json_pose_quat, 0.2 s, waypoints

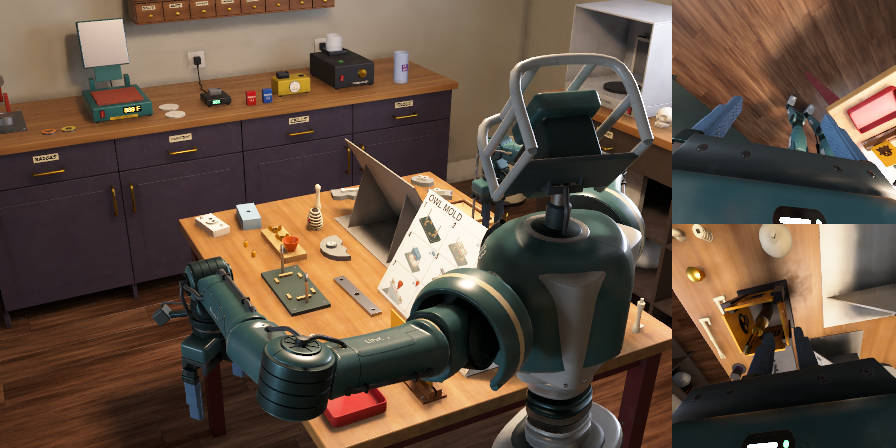R 457 -567 182, -1 -2 -100, 38 92 -2, 28. L 380 426 266, 0 0 -100, 26 -97 0, 110. Base. Camera -427 1039 1053, 60 -67 -44, -75 -66 -1
{"right": {"position": [0.457, -0.567, 0.182], "rotation": [0.002, -0.195, -0.981, 0.010], "gripper": 0.028}, "left": {"position": [0.380, 0.426, 0.266], "rotation": [0.001, 0.991, 0.131, 0.001], "gripper": 0.110}, "base": [0.000, 0.000, 0.000]}

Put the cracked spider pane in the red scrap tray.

{"right": {"position": [0.456, -0.568, 0.146], "gripper": 0.020}, "left": {"position": [0.379, 0.426, 0.266]}}
